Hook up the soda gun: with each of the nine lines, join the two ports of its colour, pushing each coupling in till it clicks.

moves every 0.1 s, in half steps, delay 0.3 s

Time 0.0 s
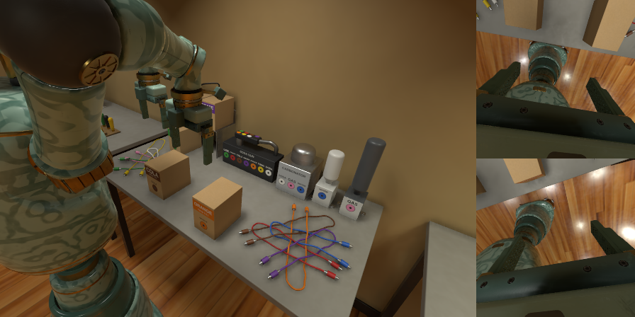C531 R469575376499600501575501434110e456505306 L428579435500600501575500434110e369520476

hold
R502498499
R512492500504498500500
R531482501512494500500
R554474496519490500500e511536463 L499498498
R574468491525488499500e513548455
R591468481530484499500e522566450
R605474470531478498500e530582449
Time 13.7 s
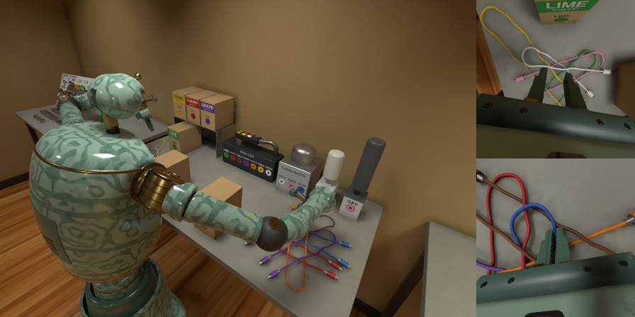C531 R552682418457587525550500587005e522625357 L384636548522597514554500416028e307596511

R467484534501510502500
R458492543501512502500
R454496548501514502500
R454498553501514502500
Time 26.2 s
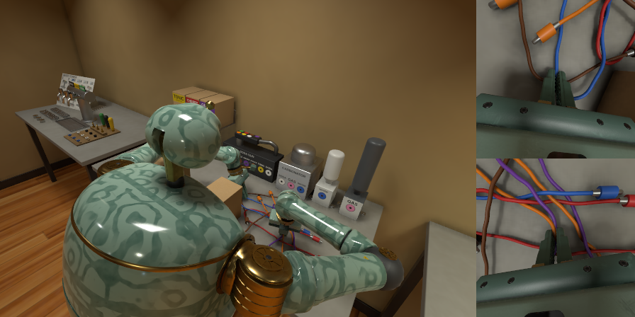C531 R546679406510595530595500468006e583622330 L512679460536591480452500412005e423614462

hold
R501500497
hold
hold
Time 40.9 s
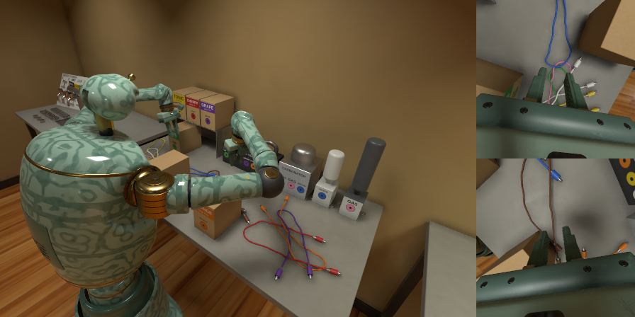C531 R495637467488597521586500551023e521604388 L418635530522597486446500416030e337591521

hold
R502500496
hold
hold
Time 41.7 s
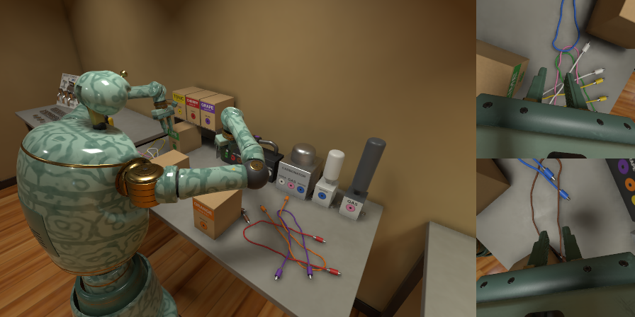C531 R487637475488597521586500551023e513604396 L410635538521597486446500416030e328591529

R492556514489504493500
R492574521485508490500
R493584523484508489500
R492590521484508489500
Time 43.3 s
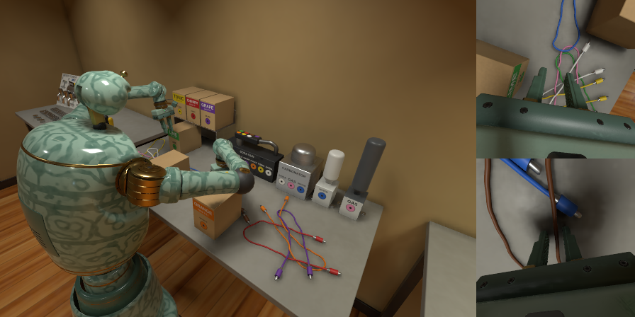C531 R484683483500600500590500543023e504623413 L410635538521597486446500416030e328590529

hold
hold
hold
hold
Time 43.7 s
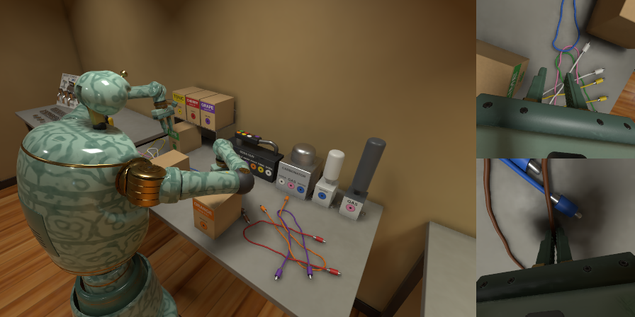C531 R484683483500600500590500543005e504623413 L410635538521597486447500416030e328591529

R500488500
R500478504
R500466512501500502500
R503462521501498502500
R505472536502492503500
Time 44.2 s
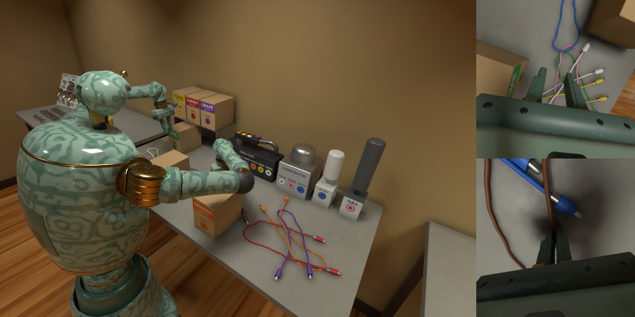C531 R485682483500600500590500543005e504623413 L410635538521597486446500416030e328591529

R506486550504486502500
R507494559505482501500
R509498562506482503500
R510502559506484503500
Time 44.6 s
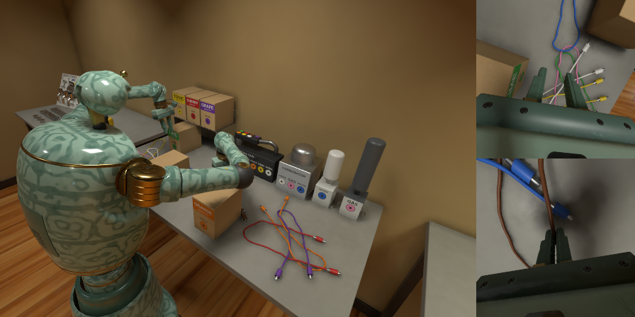C531 R485675488499600501589501545005e503619417 L410635538521597486447500416030e328590529

R509508550505486501500
R504522535504490500500
R502532520
R502530511
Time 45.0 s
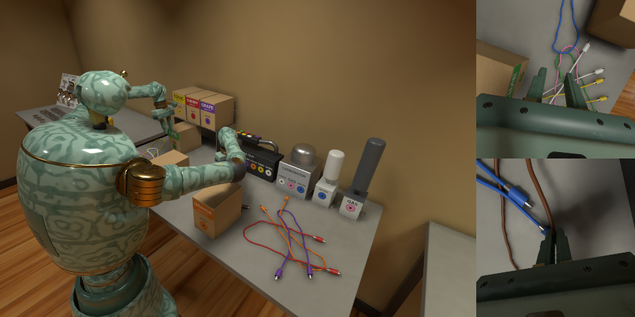C531 R487675501496600504582501556005e496620427 L410635538521597486447500416030e328590529

R501522506502500499515
R499512503
hold
hold
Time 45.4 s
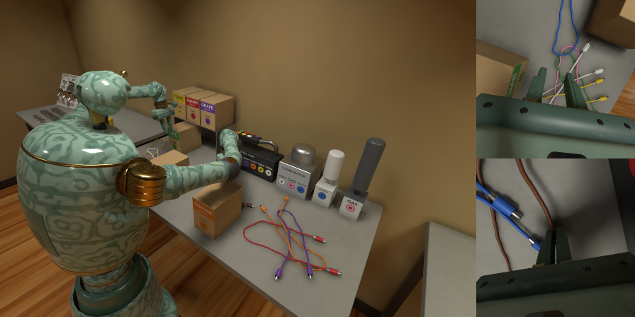C531 R488681507495600505580501560005e492623431 L410635538521597486446500416030e328590529

hold
hold
R501496497
R501490497
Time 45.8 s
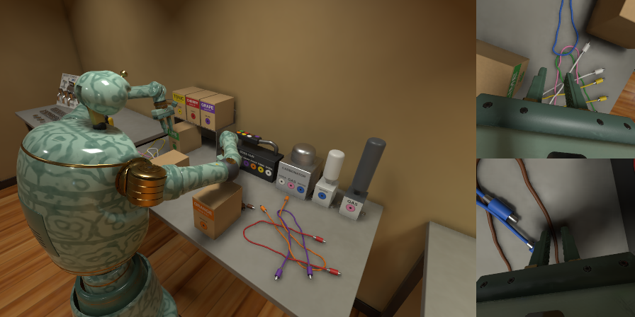C531 R488683507496600506580500560020e491624431 L410635538521597486446500416030e328590529

R501480497500500500506
R501462497
R503446494501502502503
R505436485502508503500
R508428479505516504500
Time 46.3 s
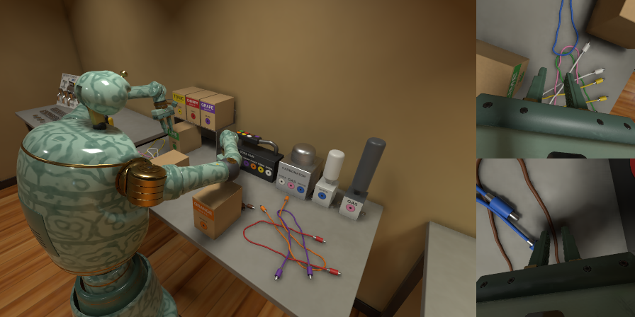C531 R488681507496600506580500560026e492623431 L410635538521597486446500416030e328591529

R510420471508526505500
R514416464510534506500
R514418461510534506500
R512426465510532506500
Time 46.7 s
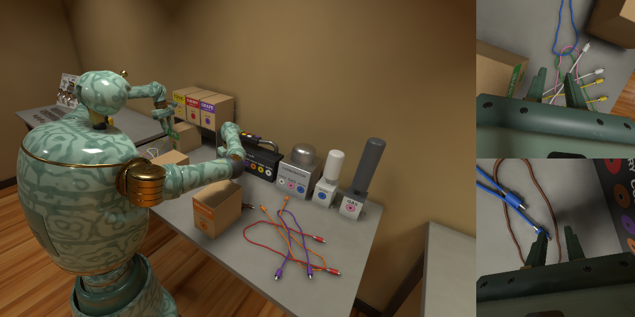C531 R490667504495600508583500555029e497617427 L410635538521597486446500416030e328591529

R508446474508524505500
R507464484504516502500
R502482492503508501500
hold
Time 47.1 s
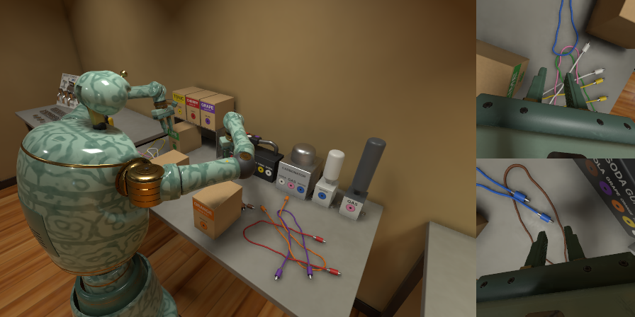C531 R493650497494598517594500533029e505609416 L410635538521597486446500416030e328591529

hold
hold
R509498495500506500500 L509502495
R519496489500516500500 L520508491499498498500
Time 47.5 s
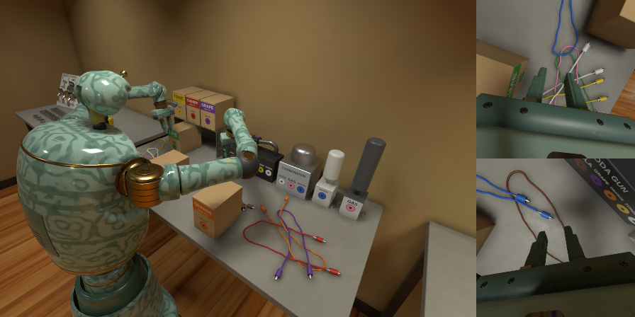C531 R494645495495598520597500526029e507606413 L410635538521597486447500416030e328591529

R534492480503530501500 L537516485499496498500
R550490470503542501500 L554522482499494498500
R564488462502554499500 L569528475500492496500
R574486456503562498500 L580534471500492496500
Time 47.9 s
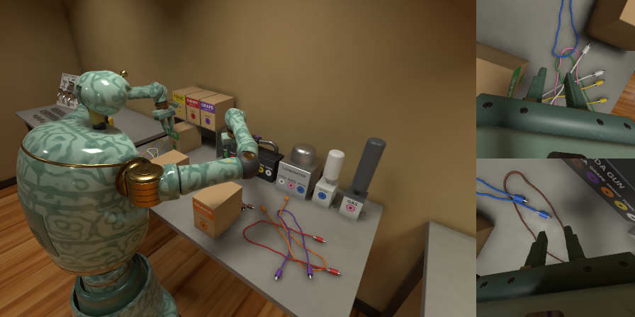C531 R495645494496598521598500520029e507606412 L412636537522597486447500415030e330591530

R577484454503566498500 L586536468500492496500
R577486454504566500500 L587536467500490496500
R567488460503558498500 L587536470500490496500
R554488466501548497500 L587536470499492494500e574518488
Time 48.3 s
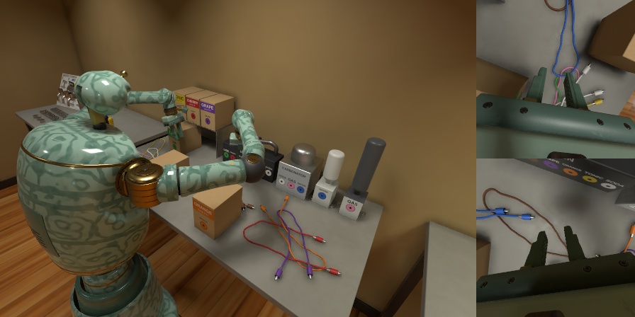C531 R509643486505597523598500481029e511603402 L426642532524596486451500413030e342593531

R539492475502532499500 L585536471499492494500e574516484
R523494484502520499500 L583536472500490496500
R511496491500510500500 L574532472500492496500
R503498498 L561524478500494496500
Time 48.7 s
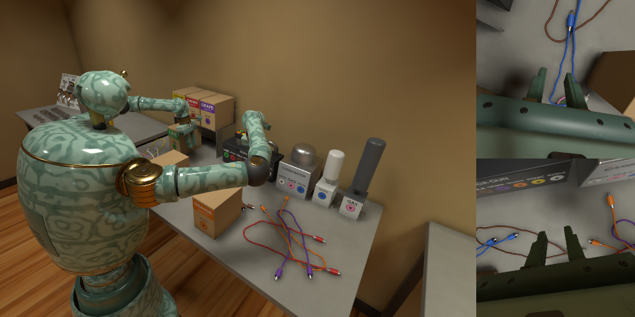C531 R524640477515597520581500441029e513600395 L445650525528595487457500410030e358597529

L542518484500494496500
L527510491
L511504496
hold
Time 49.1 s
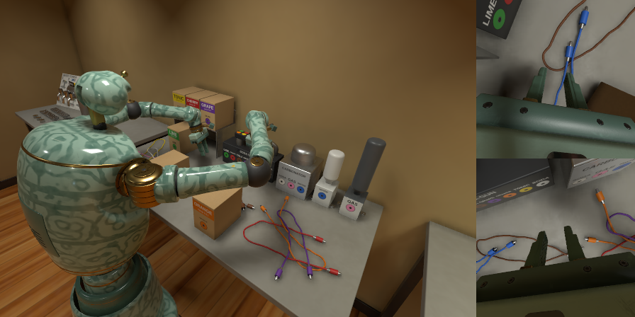C531 R527640475517597519575500433029e513599393 L462657520531594487462500407030e373602524

hold
B499500500
B492499499
B481498498
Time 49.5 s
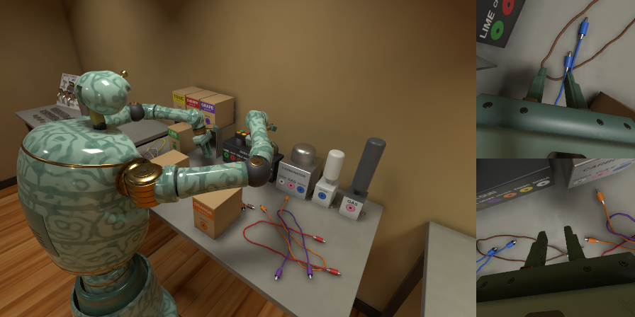C531 R527640475517597519575500434029e513599393 L465659518532594488464500407030e376603523

B475498498
L497494495 B480498498
hold
hold
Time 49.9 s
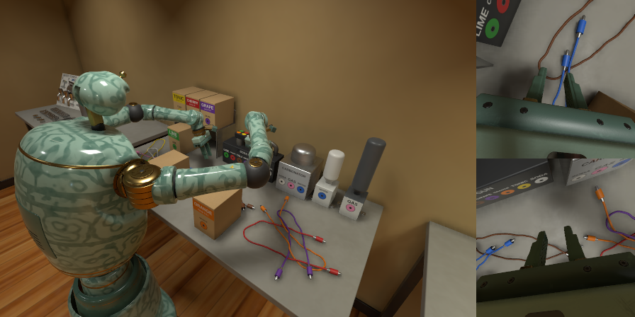C531 R526640472517597519575500433029e511599390 L464659515532594487464500407030e374603520

hold
hold
hold
hold
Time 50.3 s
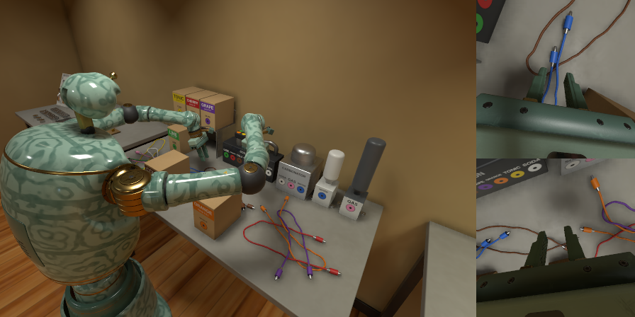C531 R523640467517597519574500433029e508599385 L462659510532594488463500407030e372603515

hold
L500510500498498492500
L500524500494496482500
L504544500491496477500
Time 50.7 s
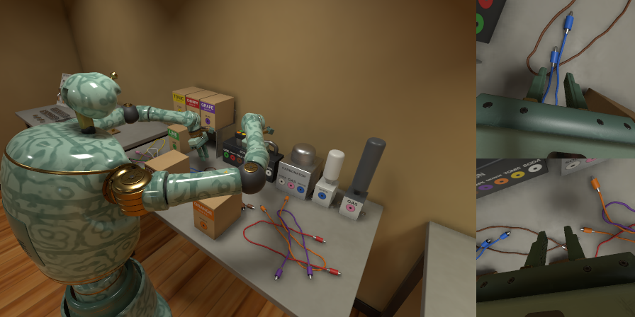C531 R523640467517597519574500433029e508599385 L461659510532594488463500407030e372603515

L511558498490496476500
L519560493494498482500
L523554488497498490500
L523544488
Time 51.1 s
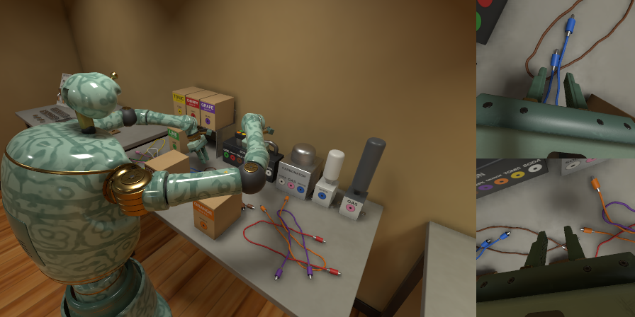C531 R523640467517597519574500433029e508599385 L462664511542589485465500406030e367609517

L519536493
L513522495
L507514496
hold
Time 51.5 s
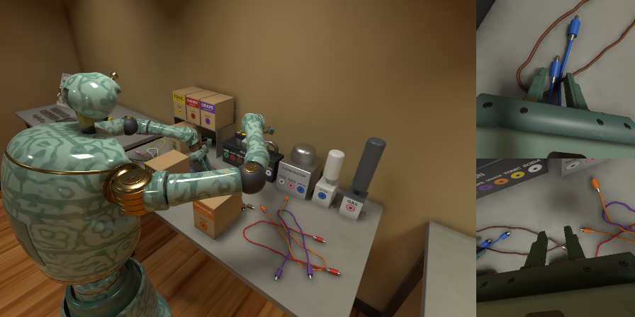C531 R523640467517597519574500433029e508599385 L467677509550585482467499406030e368619515

hold
L501506497500500500470
hold
L502506499
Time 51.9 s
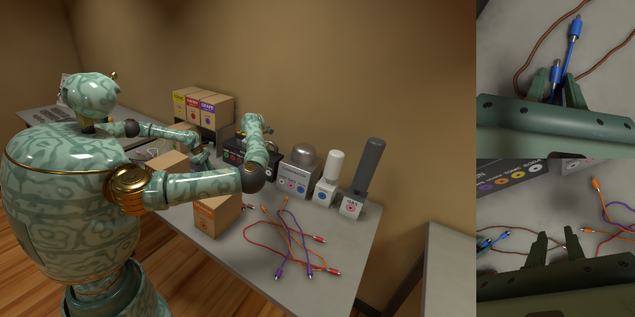C531 R523639467517597519574500433029e508599385 L469679508550585482467500406030e370621514

L503502501500500500510
hold
hold
hold
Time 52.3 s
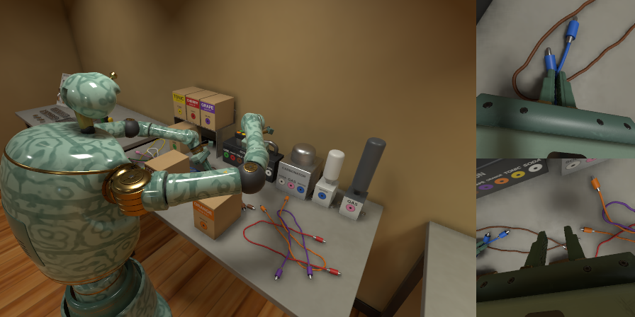C531 R523639467517597519574500433029e508599385 L469678508551584482467500406005e370621514

hold
hold
L500498500500500500482
hold
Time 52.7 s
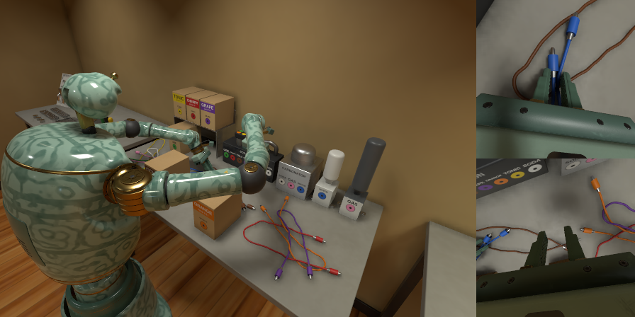C531 R523640467517597519574500433029e508599385 L469678509551584482467500406018e370621514

hold
L499500498
L500500500
L501498506
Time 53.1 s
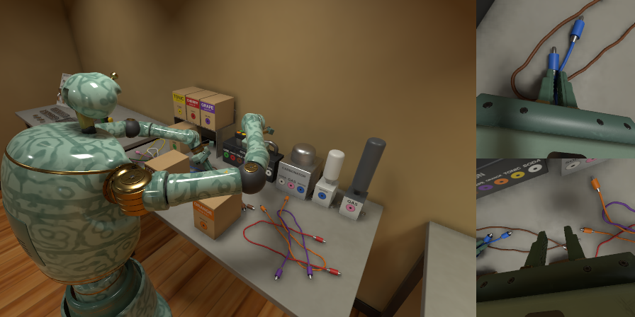C531 R523640467517597519574500433029e508599385 L469678509550584482467500406008e370621514

L504496514
L506498518
L506502518
L503502510
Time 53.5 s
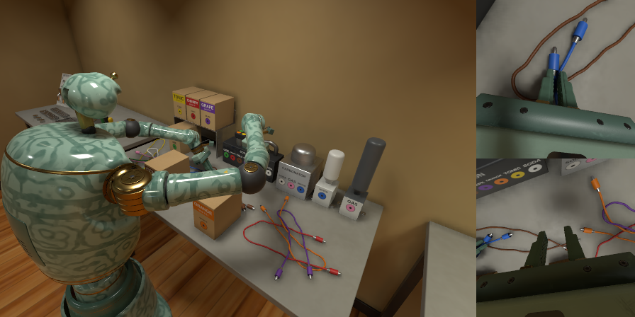C531 R523640467517597519574500433029e508599385 L469678509551584482467499406008e371621514

L502500503500500500514
hold
hold
hold
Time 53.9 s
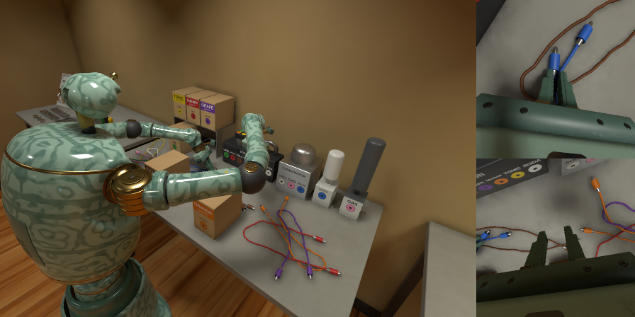C531 R523640467517597519574500433029e508599385 L471678513550584482467499406008e372622513

hold
hold
hold
hold
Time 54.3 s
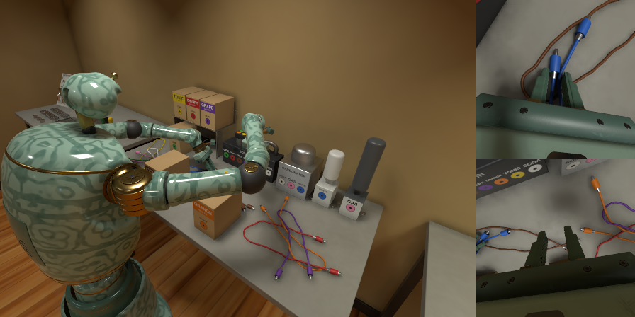C531 R523640467517597519574500433029e508599385 L471678513550584482467499406022e372622513

L497500499
L497504499
L499506498
L500506500
L500506500
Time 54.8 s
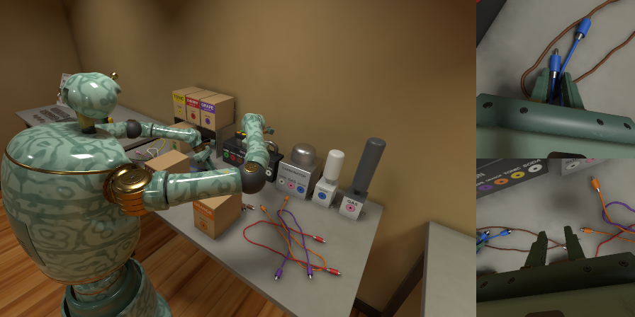C531 R523640467517597519574500433029e508599385 L471679513550584482467499406022e372622513

hold
hold
L499498498500500500477
hold
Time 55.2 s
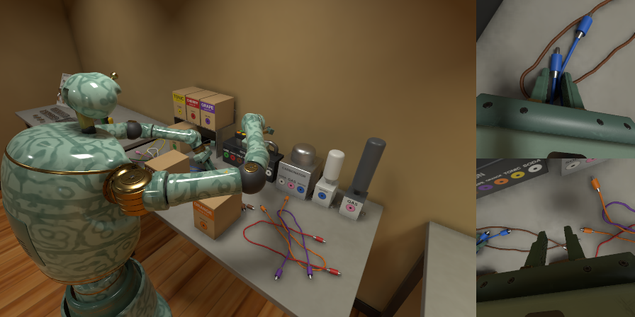C531 R523640467517597519574500433029e508599385 L471680513550584482467499406022e372623512

hold
hold
hold
hold
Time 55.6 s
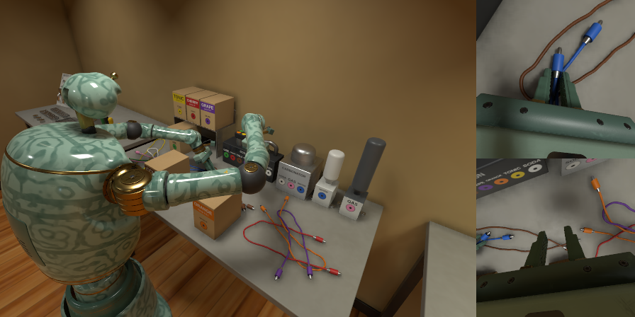C531 R523640467517597519574500433029e508599385 L471680513550584482467499406016e373623512

L500500500502500499510
L500500500502500499507
hold
hold
hold
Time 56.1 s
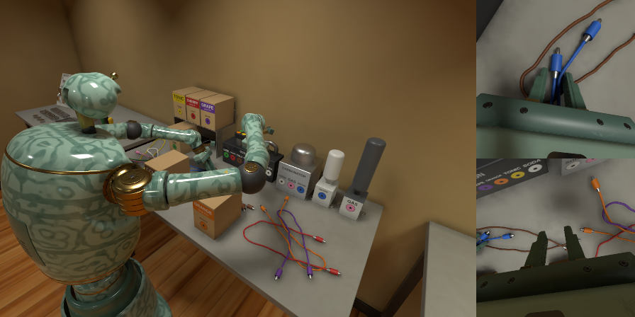C531 R523640467517597519574500433029e508599385 L471680513551584482467500406026e372623512

hold
L497498499
L494498501
L492498502
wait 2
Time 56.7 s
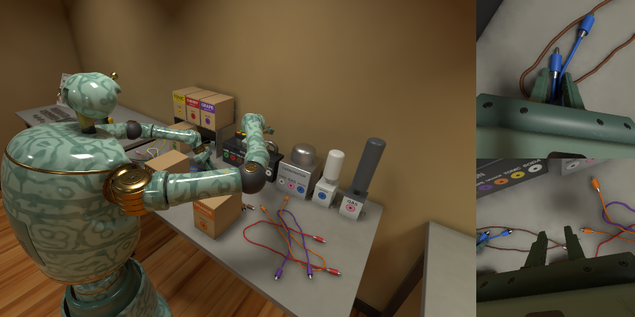C531 R523640467517597519574500433029e508599385 L471680513551584482467500406023e372623512

L499500498500500500476
hold
hold
L500498500
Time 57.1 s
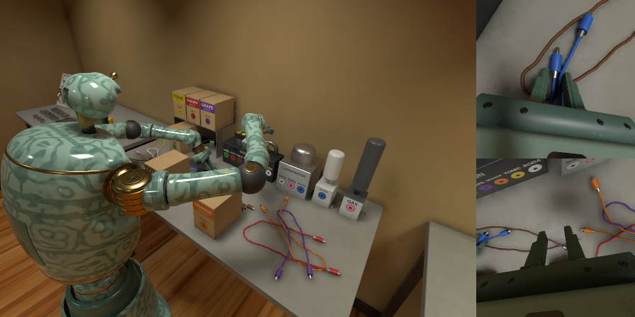C531 R523640467517597519574500433029e508599385 L470680513551584482467500406023e371623513

hold
hold
L499498498500500500524
hold
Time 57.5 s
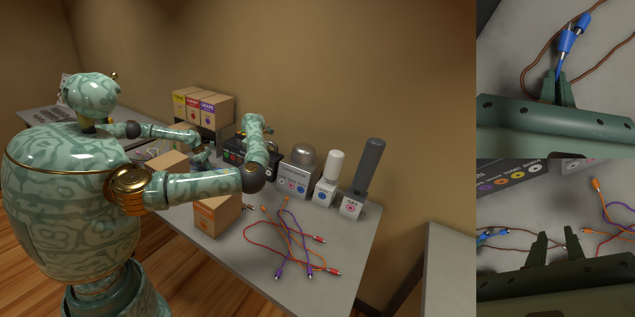C531 R523640467517597519574500433029e508599385 L470680513551584482467500406005e371623513

hold
hold
hold
hold
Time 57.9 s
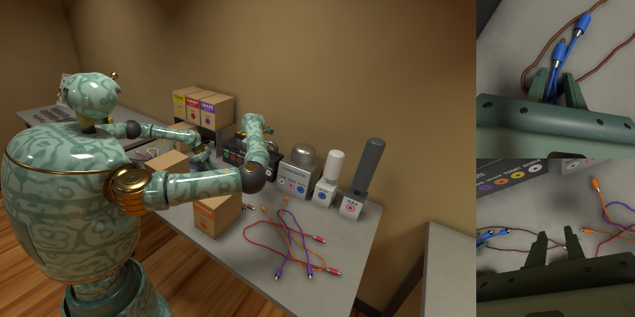C531 R523640467517597519574500433029e508599385 L470680513551584482467500406029e371623513

hold
L498492501
L496484500
L492472502501500502500
L490460503500500504500
L489448504503500510500
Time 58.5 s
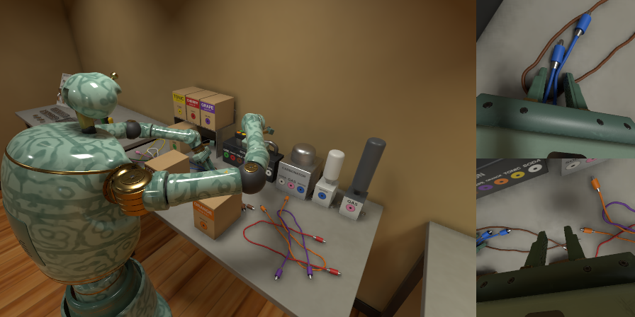C531 R523640467517597519574500433029e508599385 L470679513551584482467500406029e371623513

L489440504506500515500
L488440503507500519500
L488446503506500522500
L490458503506500518500e523454491
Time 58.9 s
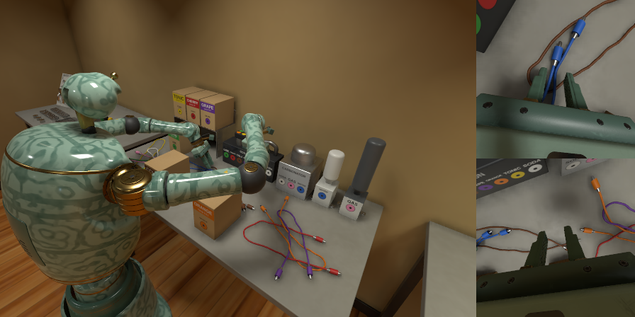C531 R523640467517597519574500433029e508599385 L467670514546587484467500406029e370617515

L494472501504500511500
L496486500501500506500
hold
hold
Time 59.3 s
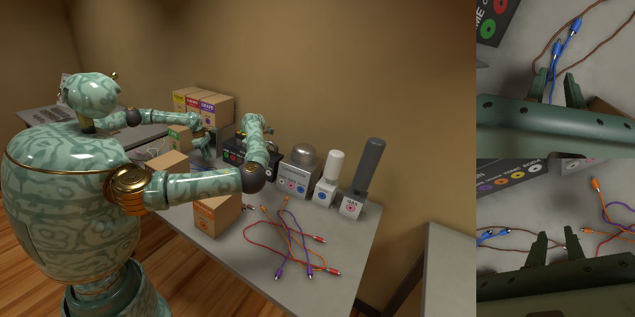C531 R523640467517597519574500433029e508599385 L465660515534593488467500406029e375607514

L508498493500502500500
L519498484501506497497
L535496472499512494500
L546494464497516490500
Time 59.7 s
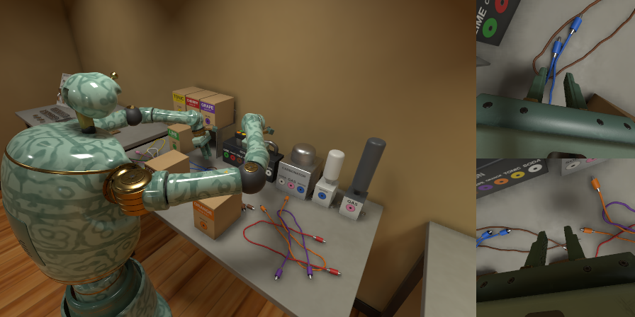C531 R523640467517597519574500433029e508599385 L465659515532594488467499406029e376605513

L551494461497518490500
L549494462497516490500
L537496469498512492500
L523496480498508497500
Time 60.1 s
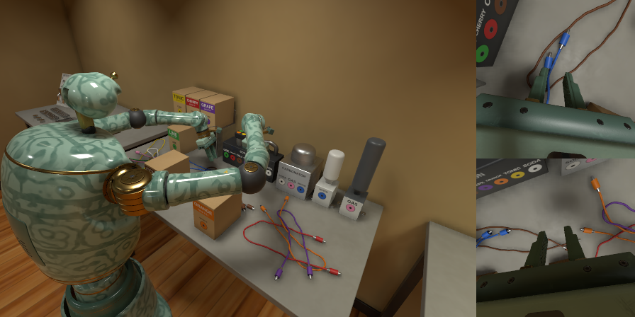C531 R523640467517597519574500433029e508599385 L474658508535592483458500409026e381606509

L510498489499504498500
hold
hold
L498498501
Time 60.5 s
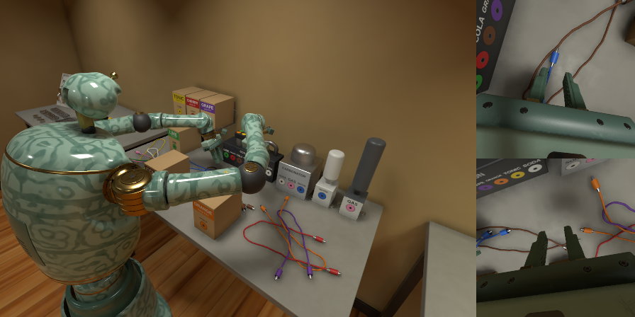C531 R523640467517597519574500433029e508599385 L481657503537590478450499413026e389608503

L500500500
L502510499499498498500
L505526497497498495500
L513544495498498492500
L521558492498498492500
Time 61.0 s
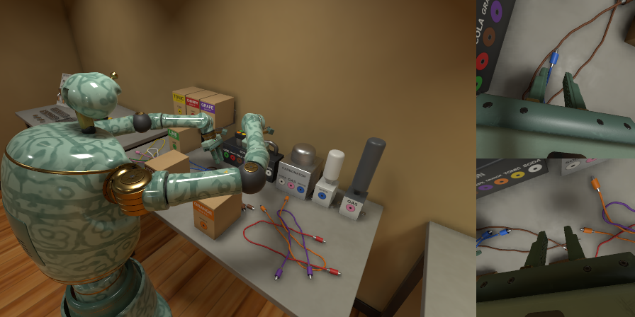C531 R523640467517597519574500433029e508599385 L481658503538590478450500413026e389609503

L525560487
L522554487
L519542489
L515532491
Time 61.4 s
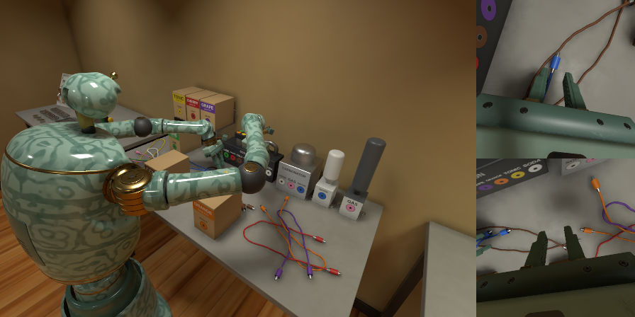C531 R523640467517597519574500433029e508599385 L484667502542588477451500413026e390615501

L510522494
L504512495
L503504498
L500500500
